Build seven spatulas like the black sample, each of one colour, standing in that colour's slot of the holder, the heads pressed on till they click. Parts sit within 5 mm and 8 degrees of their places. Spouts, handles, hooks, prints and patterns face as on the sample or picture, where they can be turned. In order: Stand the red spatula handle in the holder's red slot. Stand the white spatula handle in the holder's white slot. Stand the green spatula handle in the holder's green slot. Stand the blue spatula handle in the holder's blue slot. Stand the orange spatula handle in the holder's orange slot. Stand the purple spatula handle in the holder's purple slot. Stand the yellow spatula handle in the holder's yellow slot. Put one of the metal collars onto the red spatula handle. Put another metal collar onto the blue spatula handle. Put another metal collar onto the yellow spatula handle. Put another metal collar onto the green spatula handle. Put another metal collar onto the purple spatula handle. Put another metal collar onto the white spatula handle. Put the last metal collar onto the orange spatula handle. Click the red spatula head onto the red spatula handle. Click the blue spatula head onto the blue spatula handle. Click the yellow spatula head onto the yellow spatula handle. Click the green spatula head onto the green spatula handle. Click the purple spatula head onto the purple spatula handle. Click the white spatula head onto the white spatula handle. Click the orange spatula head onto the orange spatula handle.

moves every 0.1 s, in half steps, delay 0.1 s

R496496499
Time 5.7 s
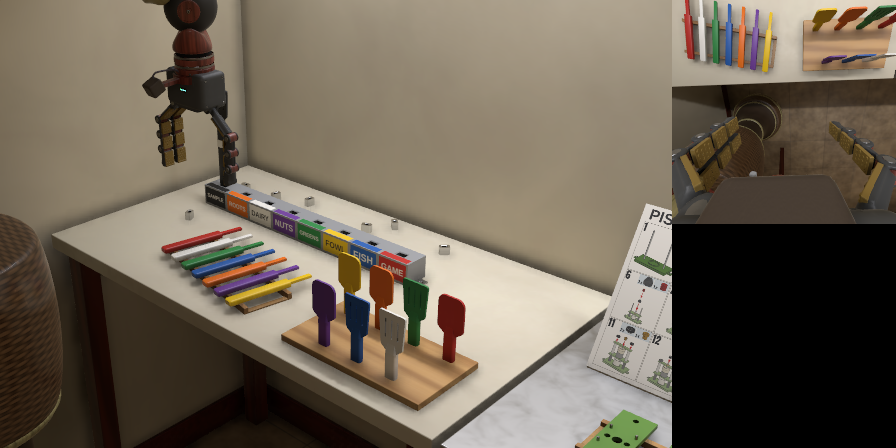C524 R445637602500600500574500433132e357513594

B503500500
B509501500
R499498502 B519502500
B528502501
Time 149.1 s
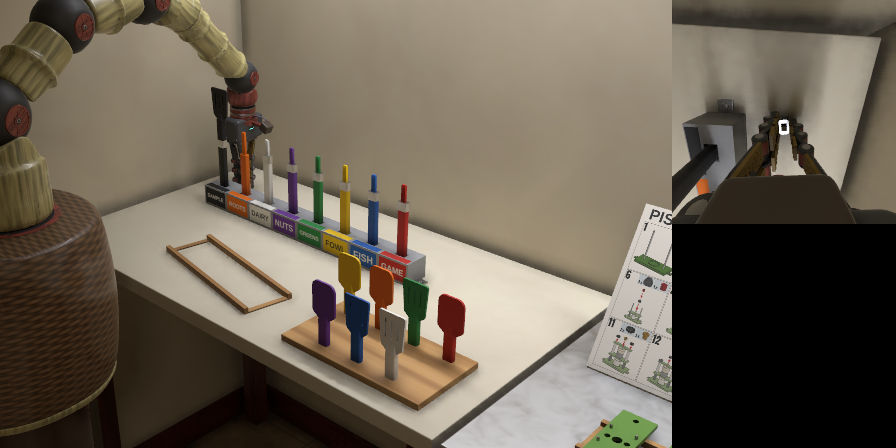C524 R442714786500600501560499580014e401584710

R499460498
R501424498
R501396498
R501370498
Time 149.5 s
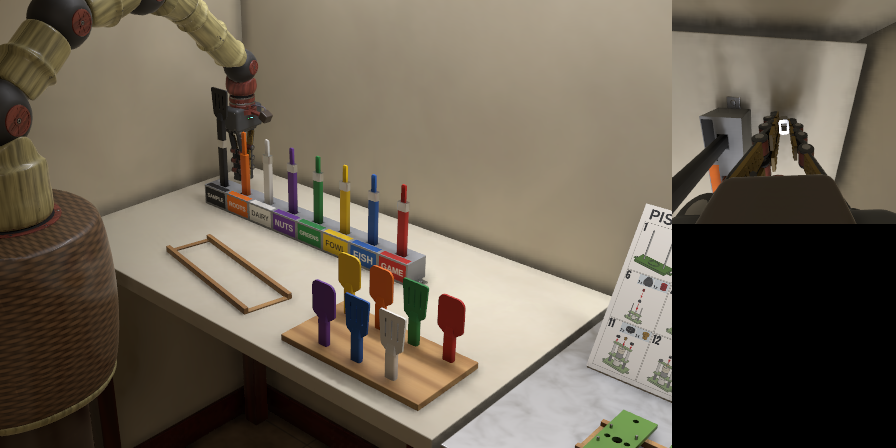C524 R441705786500600501560499580014e400579709

R501360496
R501358496
R502358492
R501360482
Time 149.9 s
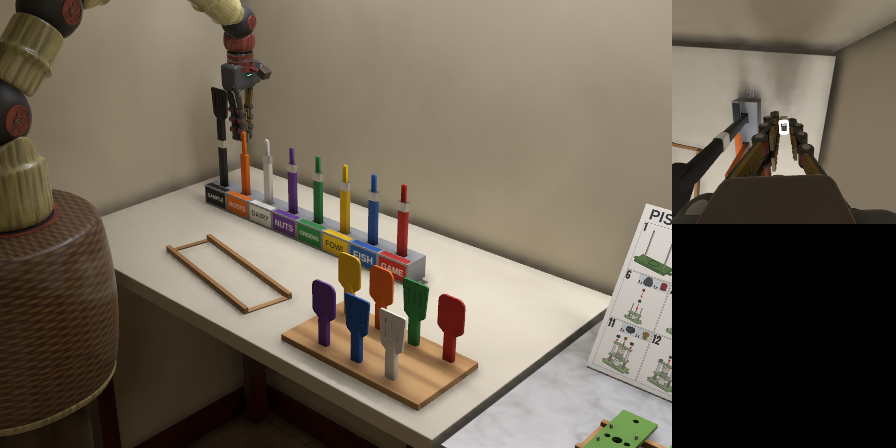C524 R441674786500600501560499580014e396560701

R501360467498502499500
R503364451500506500500
R503370436499506502500
R505382421498506501500
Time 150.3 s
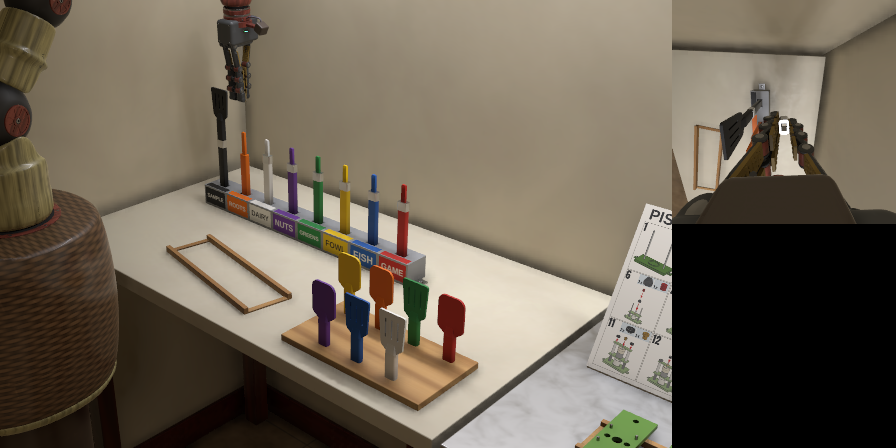C524 R442650779501600502562498579014e393548693

R506394410498508501500
R504420408498508501500
R503454412498508501500
R502510430498506501500
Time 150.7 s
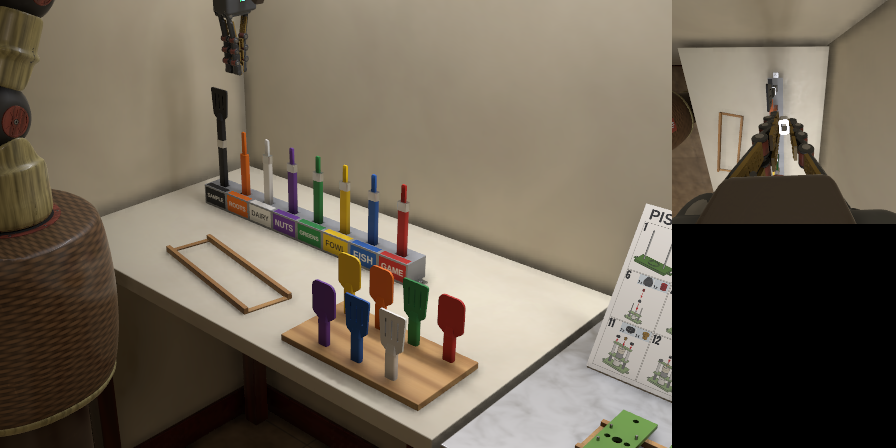C524 R442631760500600501566499575014e388530674

R503556451498504501500
R501594473
R501604488
R500590492
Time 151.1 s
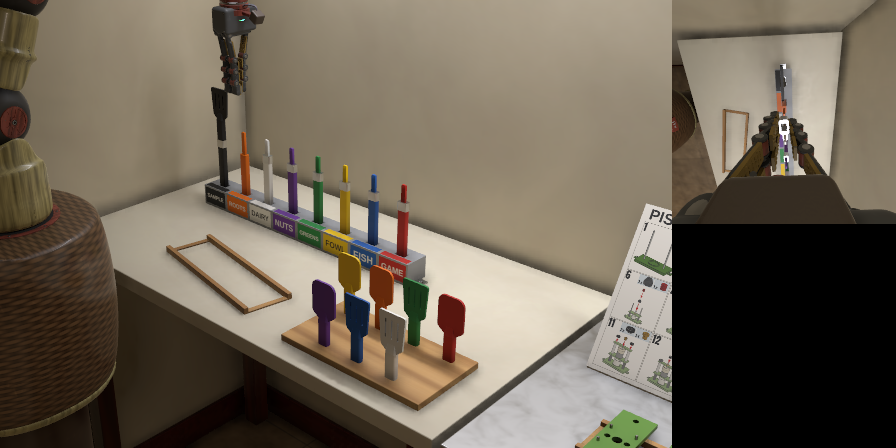C524 R443644754499600500567500574014e389531673

R500560494
R500530494
R499514496
hold
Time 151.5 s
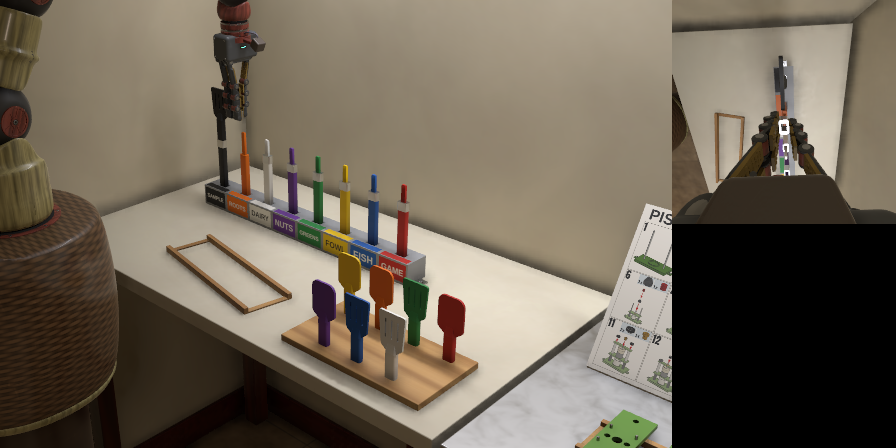C524 R443657753500600500567500574014e392536677

hold
hold
hold
R505506491
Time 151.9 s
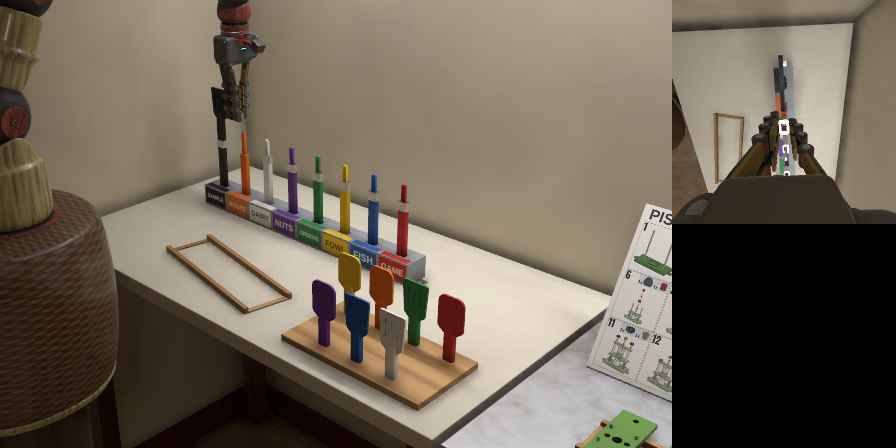C524 R443657753500600500567500574014e392536677

R510514486502502501500
R515524483
R514526485
R509528490
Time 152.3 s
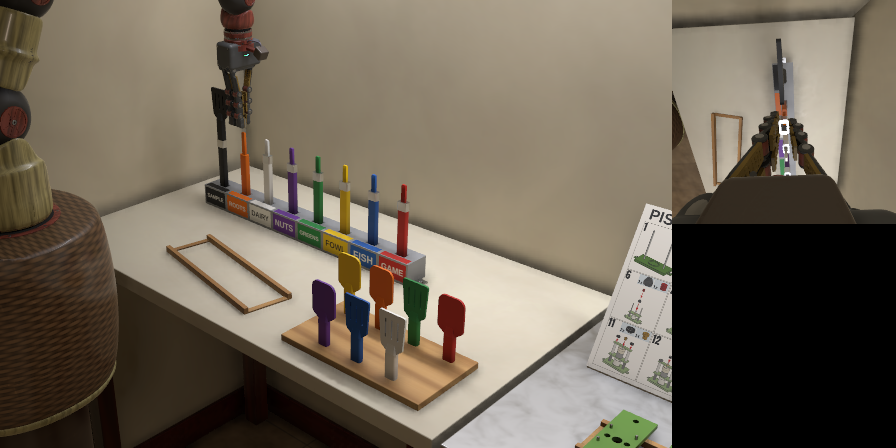C524 R445662751499600501568500573014e394537677

R504524495
R499532496
R499542496
R499552496
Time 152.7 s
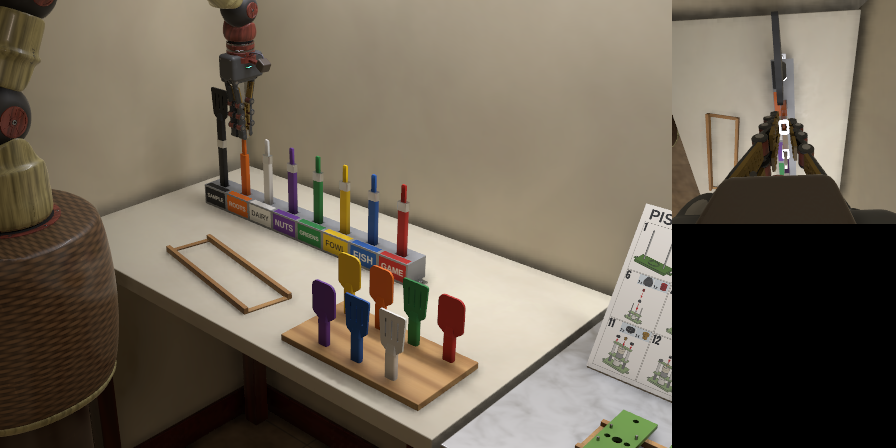C524 R445668751499600501568500573014e395539679

R501548498
R501532496
R501516496501500498514
R499504496
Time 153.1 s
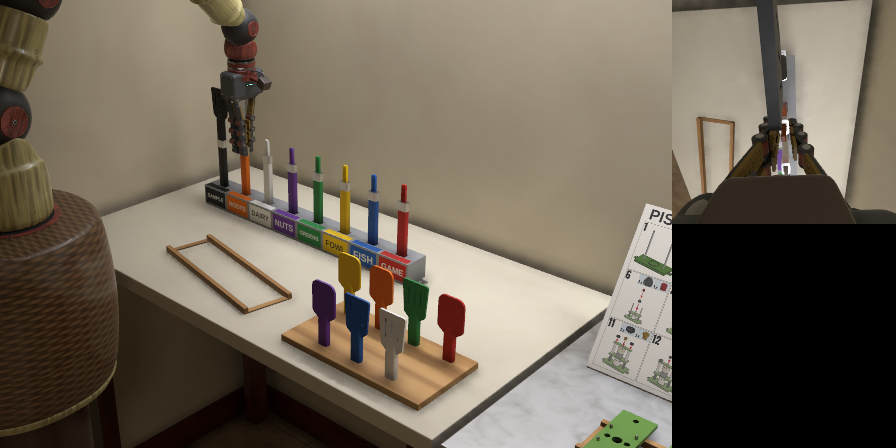C524 R446677751500600501568500573014e398544682

hold
hold
hold
hold
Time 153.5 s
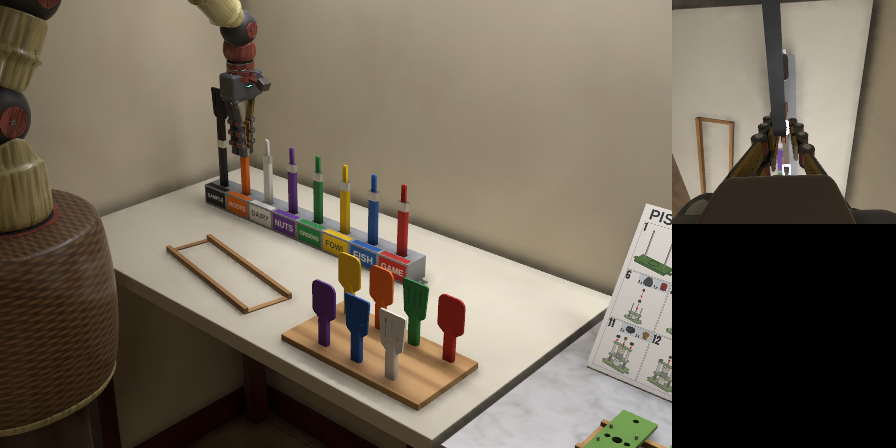C524 R446678751500600500568500573021e398544682

hold
hold
hold
hold
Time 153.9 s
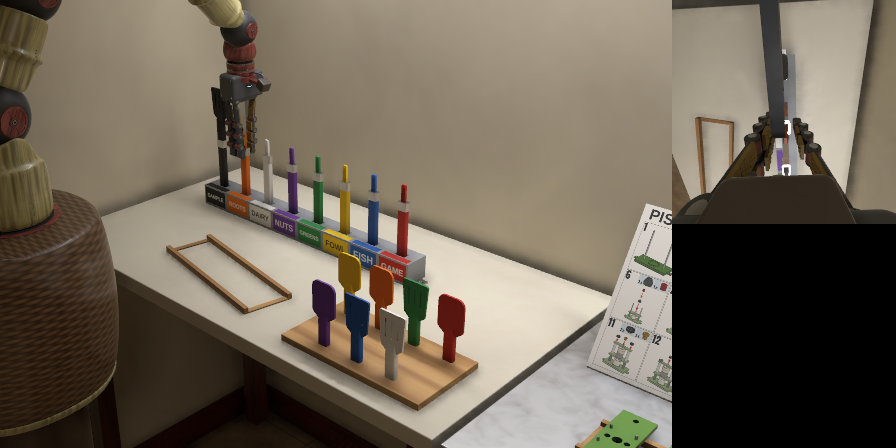C524 R445678751500600501568499573028e398544682

hold
hold
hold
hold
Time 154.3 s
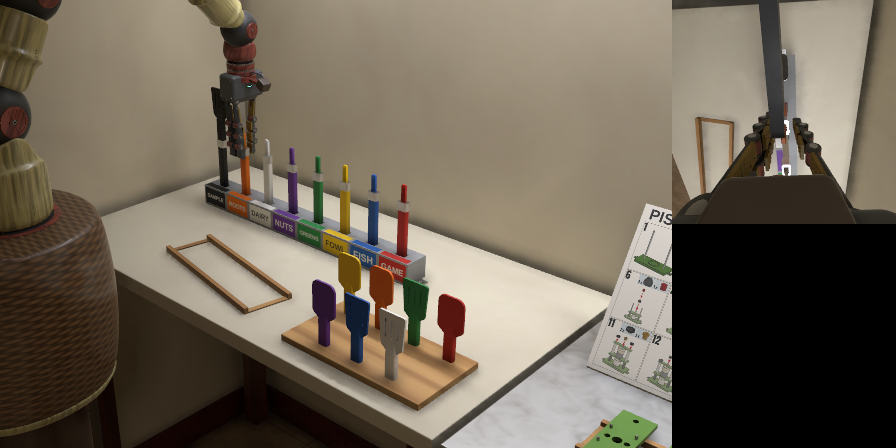C524 R446678751500600501568500573028e398544682

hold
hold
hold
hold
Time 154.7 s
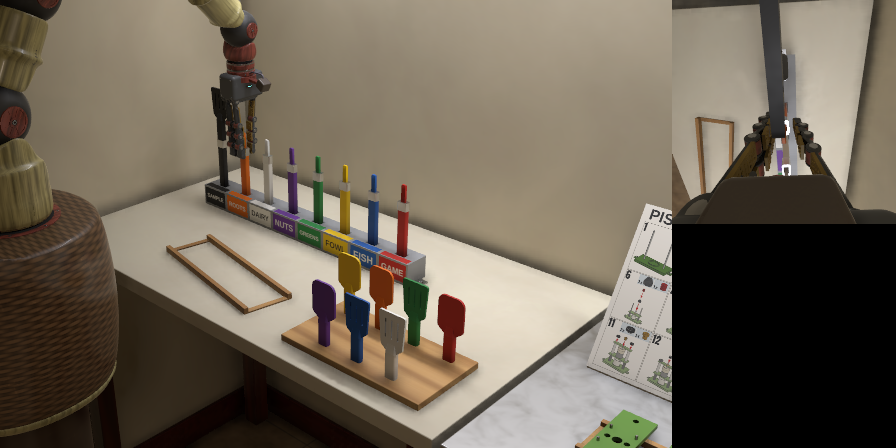C524 R445678751500600501568500573028e398544682

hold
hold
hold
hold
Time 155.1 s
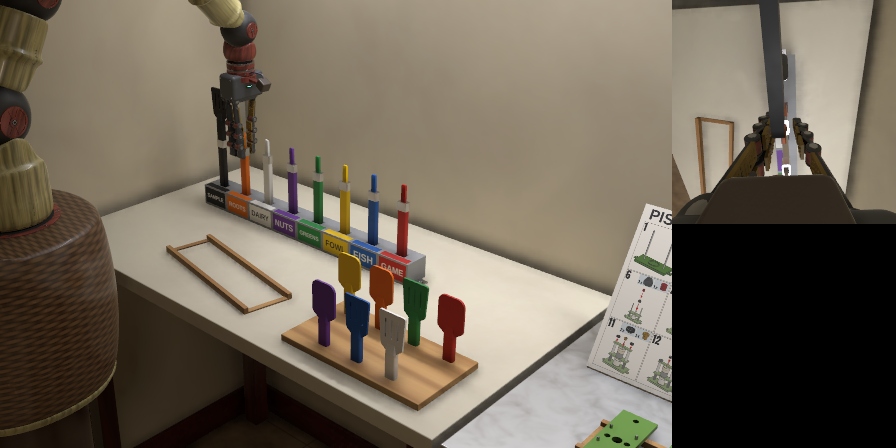C524 R445678751500600501568500573028e398544682

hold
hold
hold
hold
